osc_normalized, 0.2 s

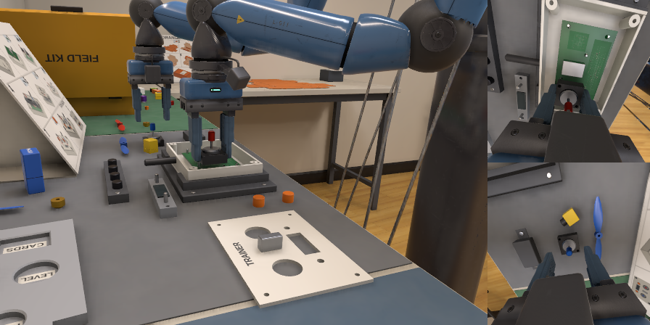R 514 -267 71, 0 0 -100, 99 11 0, 54. L 426 7 57, -1 0 -100, -99 -10 1, 43. Base. Camera 543 634 238, -26 -92 -30, -96 26 3

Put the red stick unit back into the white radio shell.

[0.002, 0.001, -0.001, 0.005, -0.001, 0.000, -0.15, 0.000, 0.000, -0.003, 0.000, 0.000, 0.014, 0.30, 0.000, 0.000, 0.000]
